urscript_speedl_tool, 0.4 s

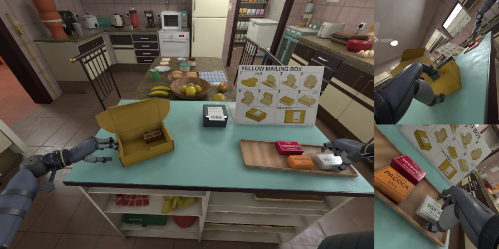R 573 503 385, 9 99 11, -4 -11 99, 49, tips 15 3 125, 15 91 125, 6 43 74, -10 40 66, -22 39 60. L -295 479 397, 59 69 41, -60 72 -35, 45, tips 15 -17 125, 24 -77 125, 6 -77 125, -10 -41 66, -21 -39 60. Base. Head -19 40. Camera 534, 0 64 77, 100 0 0

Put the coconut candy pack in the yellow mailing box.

speedl(in_tool([0.000, 0.000, 0.000, 0.00, 0.00, 0.00]), a=5) # right
rq_move(148) # right
set_thumb([0.000, 0.017, 0.000]) # right
set_index([0.000, -0.022, 0.000]) # right
set_middle([0.000, 0.000, 0.000]) # right
set_ring([0.000, 0.000, 0.000]) # right
set_little([0.000, 0.000, 0.000]) # right
speedl(in_tool([0.000, 0.000, 0.000, 0.00, 0.00, 0.00]), a=5) # left
rq_move(175) # left
set_thumb([0.000, 0.000, 0.000]) # left
set_index([0.000, 0.000, 0.000]) # left
set_middle([0.003, 0.000, -0.001]) # left
set_ring([0.000, 0.000, 0.000]) # left
set_little([0.000, 0.000, 0.000]) # left
set_base([0.000, 0.000, 0.000])
set_head([0.00, 0.00])
